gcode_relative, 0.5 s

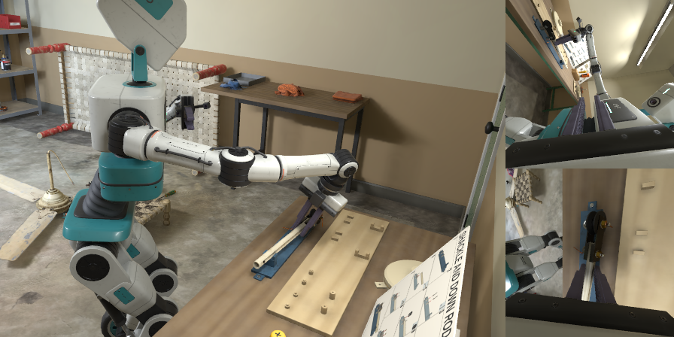R 543 -278 45, -30 26 -92, 66 -64 -40, 21. L 233 148 239, 5 -100 0, -1 0 100, 24. Base. Camera 168 -1369 701, 18 91 -38, 98 -17 6

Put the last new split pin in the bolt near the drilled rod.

T1 G91 G1 X-0.8 Y0.0 Z20.0 A-2.4 B-3.1 C0.1 S0.5
